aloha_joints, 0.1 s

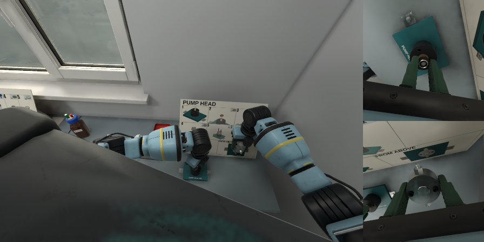R joints 58 7 -53 62 42 -93 22, 525 -89 132, 1 0 -100, 30 -95 0, 52. L joints 48 20 -69 90 44 -90 -48, 387 77 72, 0 0 -100, 94 -33 0, 19. Torso joints 518. Base. Head 22 48. Camera 84 29 721, 62 25 -74, 37 -93 0
[0.831, 0.342, -1.197, 1.579, 0.767, -1.572, -0.829, 0.17, 1.017, 0.124, -0.922, 1.075, 0.727, -1.628, 0.382, 0.47, 0.518, 0.000, 0.000, 0.000, 0.384, 0.839]

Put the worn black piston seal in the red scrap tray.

[0.850, 0.376, -1.153, 1.669, 0.783, -1.653, -0.740, 0.00, 1.017, 0.124, -0.922, 1.077, 0.727, -1.631, 0.383, 0.38, 0.518, 0.000, 0.000, 0.000, 0.385, 0.839]
